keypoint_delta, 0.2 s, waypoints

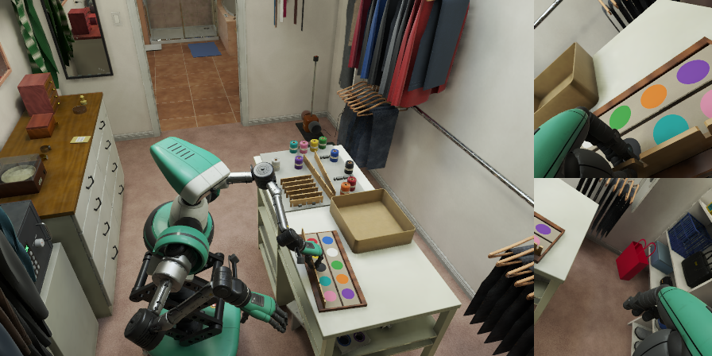R -10 1009 644, 0 100 0, 100 0 -2, 96, tips 15 -12 123, 21 106 124, 4 106 125, -13 107 122, -28 104 102. L 196 1242 1047, 7 100 3, -96 8 -27, 0, tips 15 -38 125, 24 -52 126, 6 -55 125, -10 -43 55, -22 -42 51. Base. Camera 1293, 0 60 80, 100 0 0

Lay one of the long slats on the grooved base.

R500500500 L500502501504499501495500498t505484494i497511496m500505498r500500500l500500500 B500500500
